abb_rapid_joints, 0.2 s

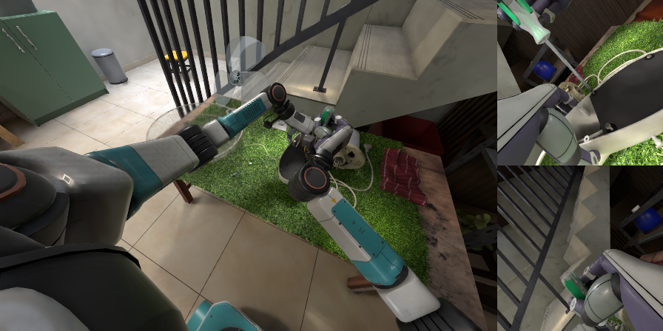R joints 49 13 -65 104 -53 -69 157, 630 81 272, 79 61 1, 59 -78 20, 10, tips 15 33 121, 20 60 122, 4 55 120, -11 56 119, -27 56 107. L joints 62 24 -33 61 81 -72 -75, 697 130 94, 20 -15 -97, -13 97 -18, 71, tips 15 -7 122, 21 -96 121, 3 -89 123, -13 -87 119, -28 -88 105. Torso joints 185. Camera 175 42 544, 53 35 -77, 55 -84 0
T_ROB_R: MoveAbsJ [49.5,12.9,-65.3,104.1,-53.3,-69.2,157.1], vmax, fine, tool0;
T_ROB_R: g_MoveTo 9.6;
T_ROB_R: Set_thumb [15.1,33.1,121.1];
T_ROB_R: Set_index [20.1,60.2,122.3];
T_ROB_R: Set_middle [4.3,55.4,120.5];
T_ROB_R: Set_ring [-11.2,56.3,118.8];
T_ROB_R: Set_little [-27.5,55.7,107.3];
T_ROB_L: MoveAbsJ [62.1,24.1,-32.9,61.2,81.3,-71.7,-75.1], vmax, fine, tool0;
T_ROB_L: g_MoveTo 70.5;
T_ROB_L: Set_thumb [15.0,-6.7,122.3];
T_ROB_L: Set_index [21.1,-95.8,121.1];
T_ROB_L: Set_middle [3.3,-88.7,123.4];
T_ROB_L: Set_ring [-12.6,-86.8,119.3];
T_ROB_L: Set_little [-27.6,-88.0,104.6];
Set_torso [184.9];

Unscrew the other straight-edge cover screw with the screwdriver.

T_ROB_R: MoveAbsJ [48.2,3.6,-64.5,96.9,-61.1,-82.1,156.8], vmax, fine, tool0;
T_ROB_R: g_MoveTo 0.2;
T_ROB_R: Set_thumb [15.7,62.4,107.2];
T_ROB_R: Set_index [19.9,46.5,118.2];
T_ROB_R: Set_middle [5.1,47.4,116.7];
T_ROB_R: Set_ring [-10.9,51.9,117.1];
T_ROB_R: Set_little [-27.4,55.6,107.6];
T_ROB_L: MoveAbsJ [62.0,24.1,-32.9,60.9,81.4,-71.6,-75.3], vmax, fine, tool0;
T_ROB_L: g_MoveTo 55.7;
T_ROB_L: Set_thumb [16.8,-20.8,122.0];
T_ROB_L: Set_index [21.4,-91.0,122.1];
T_ROB_L: Set_middle [3.8,-81.3,122.9];
T_ROB_L: Set_ring [-12.0,-85.6,119.4];
T_ROB_L: Set_little [-27.6,-88.1,104.9];
